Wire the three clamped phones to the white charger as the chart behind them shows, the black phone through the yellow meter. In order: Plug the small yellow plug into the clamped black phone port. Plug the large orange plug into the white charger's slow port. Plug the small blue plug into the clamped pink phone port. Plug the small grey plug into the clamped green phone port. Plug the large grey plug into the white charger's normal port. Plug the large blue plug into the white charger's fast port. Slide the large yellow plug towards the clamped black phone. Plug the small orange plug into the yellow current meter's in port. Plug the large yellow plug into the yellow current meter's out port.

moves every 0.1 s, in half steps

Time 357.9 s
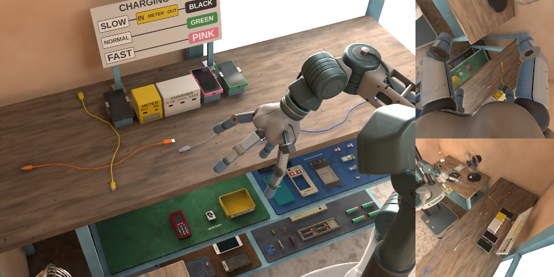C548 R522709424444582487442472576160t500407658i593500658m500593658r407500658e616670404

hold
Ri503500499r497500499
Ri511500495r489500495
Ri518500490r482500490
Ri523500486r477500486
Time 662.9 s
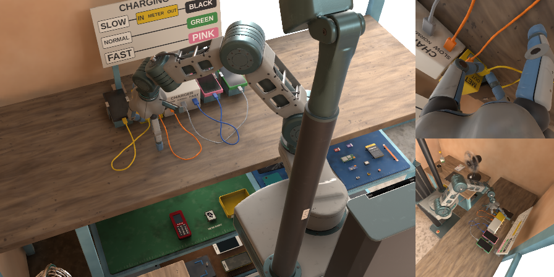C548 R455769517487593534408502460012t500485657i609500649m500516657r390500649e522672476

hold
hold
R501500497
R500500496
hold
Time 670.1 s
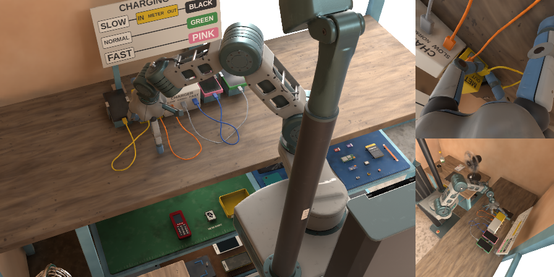C548 R454769518485591540408502460012t500484657i620500641m500515657r380500641e521672475

Ri493500505r507500505
hold
Rt500504499i495500504r505500504
Rt500506498m500491496
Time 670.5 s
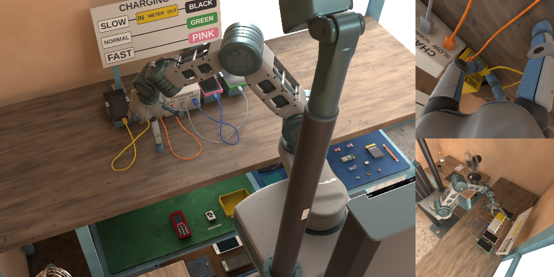C548 R454769518485591540408502460012t500484657i614500646m500515658r386500646e521672475

R501500502t500514493i497500502m500480488r502500502
Rt500522487i495500503m500468478r505500503
R501502504t500525484i493500505m500463473r506500504
Ri493500505r507500504
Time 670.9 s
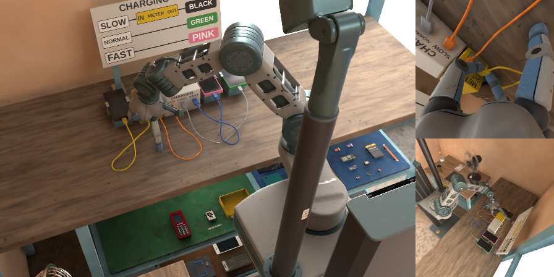C548 R454769518485591539408502460009t500486657i610500649m500514657r391500649e521672475

Ri493500504r507500504
Rt500523485i493500504m500464473r507500504
Rr507500504
Ri492500504r506500503
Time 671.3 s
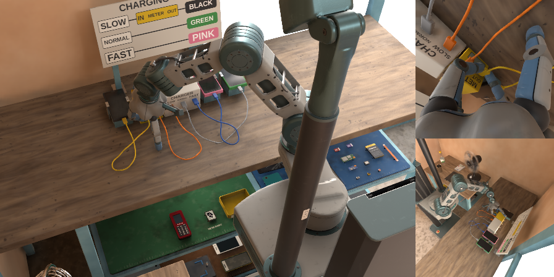C548 R454769518485591539408502460009t500486656i607500651m500514657r398500654e521672475

R499502503
hold
Ri493500504
hold
R500502504
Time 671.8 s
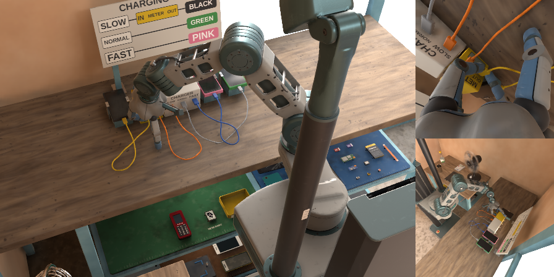C548 R454769518485591539408502460009t500486656i603500653m500514657r399500654e521672475

R500502506
R499502509
hold
R498504512
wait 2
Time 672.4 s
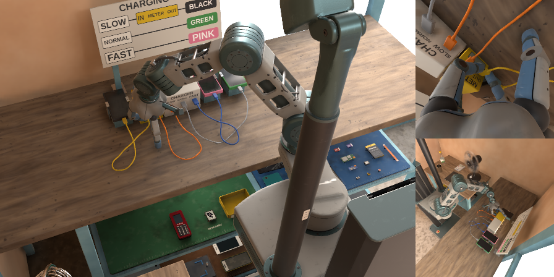C548 R454769518485591538408502460009t500486656i601500654m500514657r399500654e521672475

R496504512
R497504514
R498504516
R497504519
R495504521
R496504523
R494504524
R495504526
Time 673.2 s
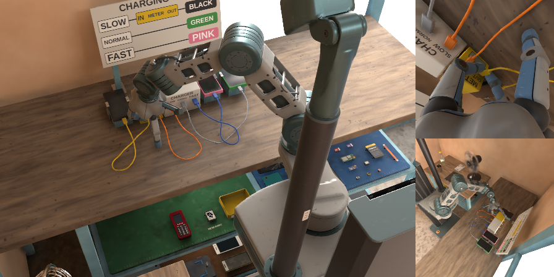C548 R454769518485591538409502460009t500486656i601500654m500514657r400500654e521672476

hold
R495504526
hold
hold
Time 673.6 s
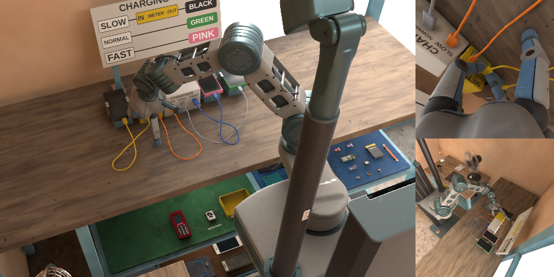C548 R454769521485591539408502460009t500487656i601500655m500514657r400500655e521673476

R497506514
hold
hold
R500504504
R501502497t500518490i498500501m500471481
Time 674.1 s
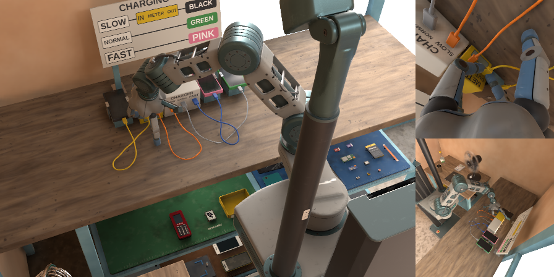C548 R454769521485591539408502460009t500486656i600500655m500514657r400500655e521673476

R500500496t500506497i499500500m500490495r501500500
R499502496t500499500i501500500m500501500r501500500
Rt500497500i501500500m500503500r500500501
Rr500500501
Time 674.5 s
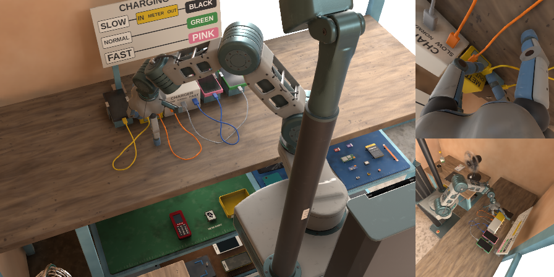C548 R454769520485591539408502460014t500484657i600500655m500517658r400500655e521673476

Rr500500501
Ri502500499r501500500
Rr502500500
R500492494i502500498
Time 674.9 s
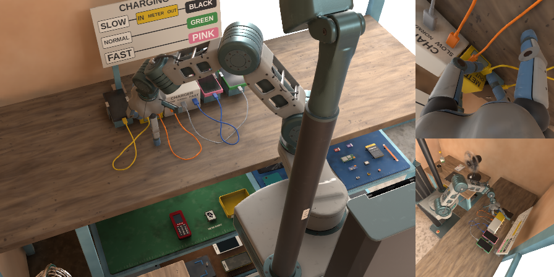C548 R454769520485591539408502460016t500483656i600500655m500518658r400500655e521673476

R501472487i503500498r500500499
R507448474t500488501i510500494m500511500r489500494
R516432455498500501500i515500491r486500492
R525426438494500502500i514500490r481500488
